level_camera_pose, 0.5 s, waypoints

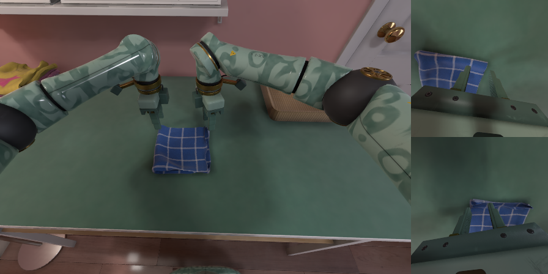R 11 397 377, 1 100 -4, 31 -4 -95, 38. L -152 401 387, -1 100 -3, -1 3 100, 41. Base. Head 0 52. Camera 458, 0 78 62, 100 0 0
R503599344501600496531496405038 L462600347499600497499503600041 B500500500 E500500

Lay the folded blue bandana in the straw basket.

R498602345500600495501495400037 L463602347499600496499504600041
